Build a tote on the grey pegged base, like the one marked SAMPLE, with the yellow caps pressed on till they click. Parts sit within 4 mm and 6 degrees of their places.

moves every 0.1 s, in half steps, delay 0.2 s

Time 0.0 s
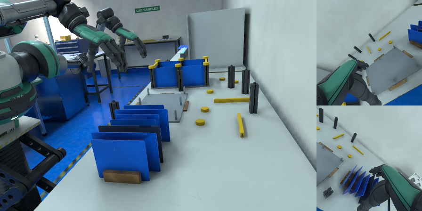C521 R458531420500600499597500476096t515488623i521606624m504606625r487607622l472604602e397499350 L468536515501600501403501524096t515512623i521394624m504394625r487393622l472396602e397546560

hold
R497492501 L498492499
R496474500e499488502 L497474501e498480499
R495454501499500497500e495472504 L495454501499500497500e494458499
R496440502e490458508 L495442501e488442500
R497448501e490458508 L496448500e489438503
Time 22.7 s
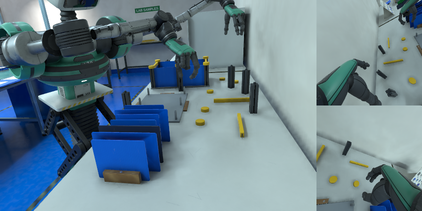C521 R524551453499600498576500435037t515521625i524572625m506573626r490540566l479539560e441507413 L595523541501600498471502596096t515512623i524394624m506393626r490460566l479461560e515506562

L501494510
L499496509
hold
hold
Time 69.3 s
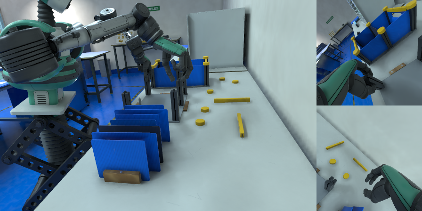C521 R513546426500600500599500488018t515530624i524563626m506564625r490540566l478539560e432511364 L483570542501600500477500403026t515474624i524434625m506434626r490457556l478458551e437491585

Lt500504500
Lr500502507l501502506
L500496500r500500504l500501504
L500476500r500500503l500500503
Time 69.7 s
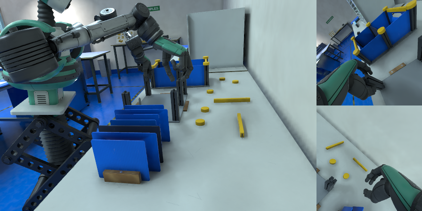C521 R513546426500600500599500488018t515530624i524563626m506564625r490540566l478539560e432511364 L483570542501600500477500403035t515478624i524428625m506428626r490459560l478460554e437491585

L500452500r500500502l500500502
L501418505r500500502
L504394516t500502500i500498500m500498500r500500502e464458513
L515404549501502498500t500503500i500497500m500497500r500500502l501500501
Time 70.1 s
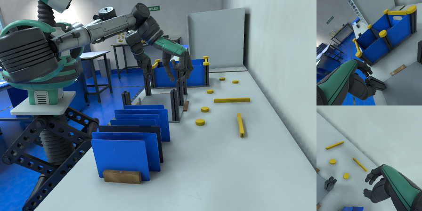C521 R513546426500600500599500488018t515530624i524563626m506564625r490540566l478539560e432511364 L483561543501600500477500403036t515479624i524428625m506428626r490459564l478460558e434488586

L528432582500506500500
L541466615500508500500r500501501
L546486633500508500500r500501501l500501501
L548500641503508499500e447526545
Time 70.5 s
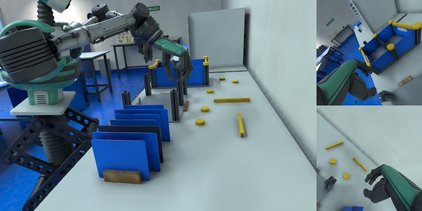C521 R513546426500600500599500488018t515530624i524563626m506564625r490540566l478539560e432511364 L488546557501600499473499404041t515481624i524425625m506425626r490459566l479460559e423485594

L548500641503508499500e456522534
L548500641501508498500e462522528
L548498641501508498500
L548500641501508498500
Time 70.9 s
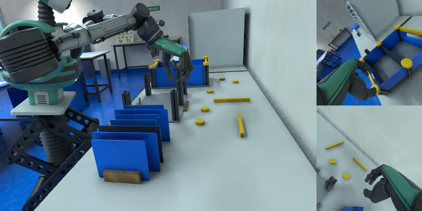C521 R513546426500600500599500488018t515530624i524563626m506564625r490540566l478539560e432511364 L497546586501600499468499405042t515482624i524425625m506425626r490460566l479461560e414490602

L550502642501508498500e495534513
L550502642502508497500e509526505
L549502639502508497500e521516496
L546504633502508497500e532510489
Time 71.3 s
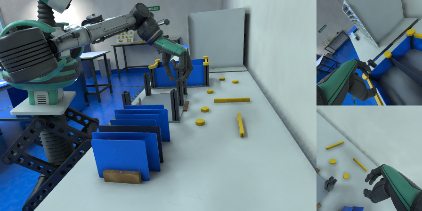C521 R513546426500600500599500488018t515530624i524563626m506564625r490540566l478539560e432511364 L507546615501600499463499407042t515482624i524425625m506425626r490460566l479461560e412496604

L544514622501506498500e539512481
L534534591501506498500e537520485
L523552556
L512556523
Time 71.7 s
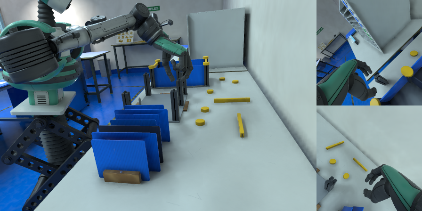C521 R513546426500600500599500488018t515530624i524563626m506564625r490540566l478539560e432511364 L515548639501600498458499409042t515482624i524425625m506425626r490460566l479461560e420498601

L506542506
L501522498
L499508497
hold
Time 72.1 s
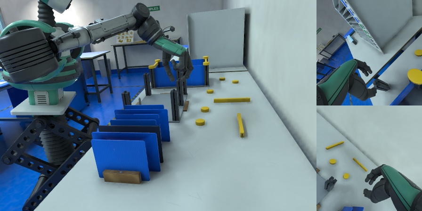C521 R513546426500600500599500488018t515530624i524563626m506564625r490540566l478539560e432511364 L516557642501600499458500409042t515482624i524425625m506425626r490460566l479461560e422502601

hold
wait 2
L500508500500502500500t500497500i500503500m500503500
L501516498501506498500t501495499i500502499m500503499r500500499
L501530498500508500500t500498500i500502500m500502500r500499500
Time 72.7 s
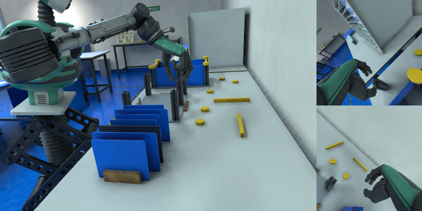C521 R513546426500600500599500488018t515530624i524563626m506564625r490540566l478539560e432511364 L516558642502600499458500409042t515482624i524425625m506425626r490460566l479461560e422503601

L501540498500506500500t501495499i500502500m500502499r500500499
L501550498500504500500t501490499i500505500m500505499r500500498l501499498
L500550500t500501500i500501500m501500500r500500501l501500500
L500542500i500499500m500499501r500500501
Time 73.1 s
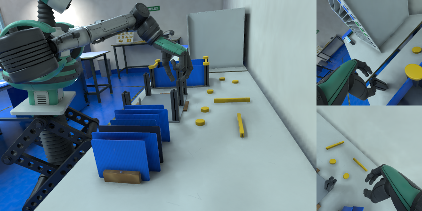C521 R513546426500600500599500488018t515530624i524563626m506564625r490540566l478539560e432511364 L516564642502600499454500411034t515477624i524428625m506428625r490460566l479461560e421506602

L500530500m500497501l500500501e507504497
L500516500
hold
hold
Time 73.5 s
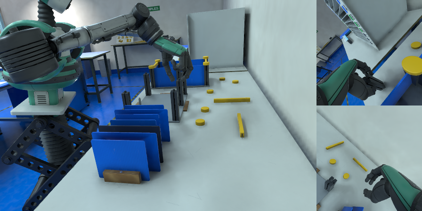C521 R513546426500600500599500488018t515530624i524563626m506564625r490540566l478539560e432511364 L517572642502600499453500412035t515478624i524428625m506428625r490460566l479461560e422507601

hold
Lt500499500i500501500m500502500
Lt500495500i500504500m500505500
Lm500505500
Li500504500m500506500
Lt500497500i500504500m500506500
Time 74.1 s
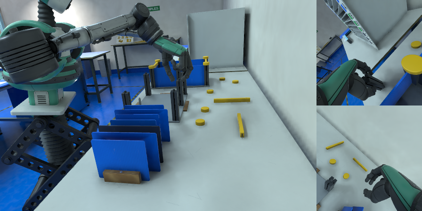C521 R513546426500600500599500488018t515530624i524563626m506564625r490540566l478539560e432511364 L517573642502600499453500412031t515476624i524430625m506431626r490460566l479461560e422507601

Lt500497500i500504500m500506500
Lt500497500i500504500m500501499
Lt500501500i500505500m500500499
Lt500498500i500501500m500503499
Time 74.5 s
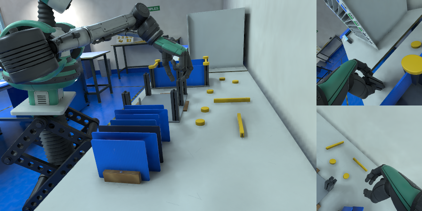C521 R513546426500600500599500488018t515530624i524563626m506564625r490540566l478539560e432511364 L517573642502600499453500412024t515474624i524434625m506436626r490460566l479461560e422507601

Lt501491498i499503499m500507498r500500498l500500499
L498500499t502483496i499505498m500509498r500500497l500500497
Lt502481495i499507498m499509497
Li499508498m499509497r500500497
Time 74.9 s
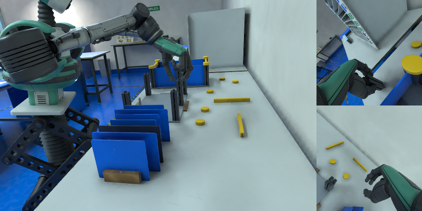C521 R513546426500600500599500488018t515530624i524563626m506564625r490540566l478539560e432511364 L517573642502600499453500412022t515474624i523436625m506437625r490460565l479461559e422507601

L500486500m499510496r500500497l501499498
L500464500t501483495l501499498
L499428495500502500500r500500497l501499498
L497394489t501482495r500500497l500500498
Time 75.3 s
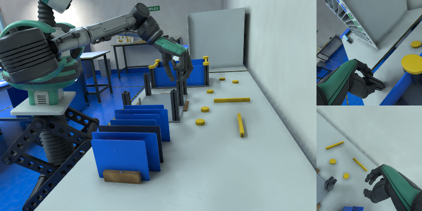C521 R513546426500600500599500488018t515530624i524563626m506564625r490540566l478539560e432511364 L516571642502600499453500412021t516473624i523436625m506437626r490460562l479460556e422506602

L494370483500504500500e482458503
L492362479500506500500r500499497l500500498e485450498
L488374465500510500500
L482398448502514501500
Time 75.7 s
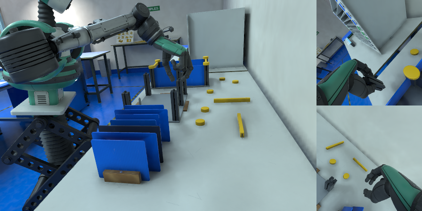C521 R513546426500600500599500488018t515530624i524563626m506564625r490540566l478539560e432510364 L516549639502600500451501413021t516473624i523436625m506437626r490460559l479460553e418498602

L476430420502522501500t500482495r499499499l500499499
L465464395500530500500
L457488377499534502500
L455498368499536502500r500498499l500499499e452504518
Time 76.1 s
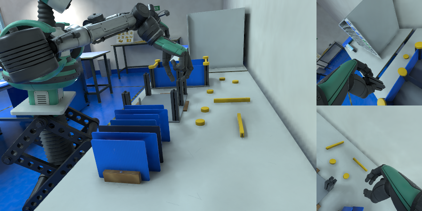C521 R513546426500600500599500488018t515530624i524563626m506564625r490540566l478539560e432511364 L512531627502600501441502419021t515473624i523436625m506437626r490459557l479459552e410495605

L457502365499536502500
L457502362499536502500
L457502362499538502500
L456500364497538501500
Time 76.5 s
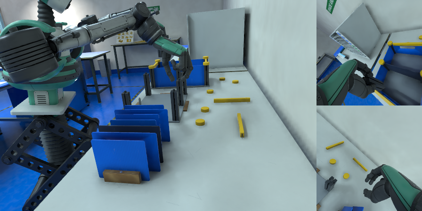C521 R513546426500600500599500488018t515530624i524563626m506564625r490540566l478539560e432511364 L503530600502600501423502436021t515473624i523436625m506437626r490457556l478458551e402496608

L456502364497538501500e494490499
L456502364499538502500
L457504362499538502500
L457506362499536502500
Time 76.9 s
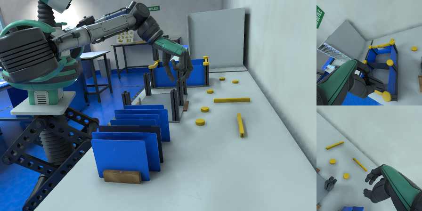C521 R513546426500600500599500488018t515530624i524563626m506564625r490540566l478539560e432511364 L495530573503600500409502458021t515473624i523436625m506437626r490457556l478458551e400495608

L457510362497536501500
L456512364497538501500e534470478
L457524369499536502500e541468474
L459540373499534502500e548470470
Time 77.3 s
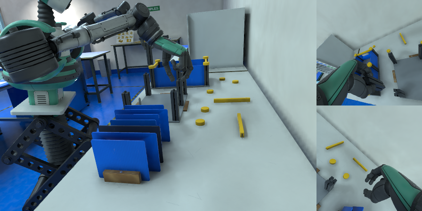C521 R513546426500600500599500488018t515530624i524563626m506564625r490540566l478539560e432511364 L486531545503600500402503482021t515473624i523436625m506437626r490457556l478458551e406490605

L461560379497532501500e558482465
L462572384497532501500e566490460
L465580395497530501500e571496452
L468580406499526502500e571500452
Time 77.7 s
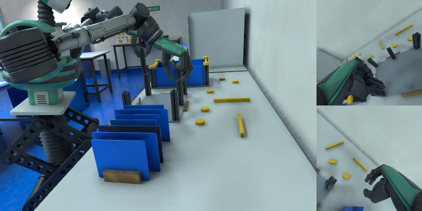C521 R513546426500600500599500488018t515530624i524563626m506564625r490540566l478539560e432511364 L478540520502600500400502506021t515473624i523436625m506437626r490457556l478458551e418486598

L476566432497518501500e556506457
L485548459497512501500
L494526483
L498512496
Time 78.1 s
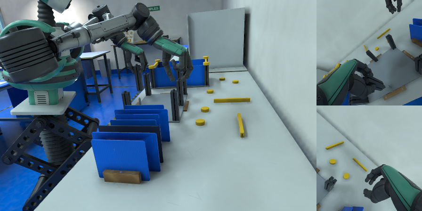C521 R513546426500600500599500488018t515530624i524563626m506564625r490540566l478539560e432511364 L473554504502600500402502522021t515473624i523436625m506437626r490457556l478458551e429486590

hold
hold
hold
L498504499500504500500
